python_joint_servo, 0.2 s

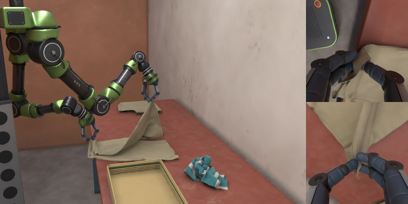R joints -11 35 97 -36 -106 -138, 644 -177 1064, 0 0 -100, -65 76 0, 0, tips 0 -6 141, 12 7 144, -12 8 144. L joints -52 -18 122 -30 -63 -134, 345 -23 844, 15 -11 -98, 97 -19 17, 0, tips 0 5 142, 12 -8 145, -12 -8 145. Torso joints 634. Base. Camera -295 -1588 1539, 54 80 -28, 83 -56 0
right.servo_j([-0.187, 0.606, 1.695, -0.621, -1.847, -2.403])
right.gripper.move(0.000)
right.move_thumb(0.000, -0.006, 0.141)
right.move_index(0.012, 0.007, 0.144)
right.move_middle(-0.012, 0.008, 0.144)
left.servo_j([-0.908, -0.316, 2.125, -0.532, -1.106, -2.342])
left.gripper.move(0.000)
left.move_thumb(0.000, 0.005, 0.142)
left.move_index(0.012, -0.008, 0.145)
left.move_middle(-0.012, -0.008, 0.145)
torso.move(0.634)
base.move(0.000, 0.000, 0.000)

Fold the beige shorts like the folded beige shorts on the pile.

right.servo_j([-0.213, 0.637, 1.687, -0.638, -1.879, -2.402])
right.move_thumb(0.000, 0.007, 0.134)
right.move_index(0.012, -0.003, 0.140)
right.move_middle(-0.012, -0.004, 0.139)
left.servo_j([-0.908, -0.315, 2.125, -0.532, -1.107, -2.342])
left.move_thumb(0.000, -0.009, 0.134)
left.move_index(0.012, 0.005, 0.139)
left.move_middle(-0.012, 0.005, 0.139)
base.move(0.000, 0.000, 0.001)
